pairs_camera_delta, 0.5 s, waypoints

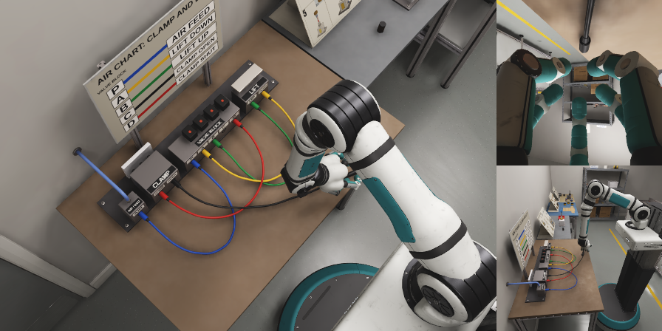R 285 18 1448, 65 -4 76, 24 -94 -25, 38, tips 0 -27 147, 25 -8 146, 16 22 147, -16 22 146, -26 -9 147. Base. Camera 2264, 0 -38 -93

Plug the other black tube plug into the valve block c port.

position x=+7 y=+1 z=+36 grip=+1 thumb thumb_x=+0 thumb_y=+1 thumb_z=+0 index index_x=+0 index_y=+0 index_z=+0 middle middle_x=+0 middle_y=-1 middle_z=+0 ring ring_x=+0 ring_y=+0 ring_z=+0 little little_x=+1 little_y=+0 little_z=+0 | base forward=+0 left=+0 turn_left=+0.0
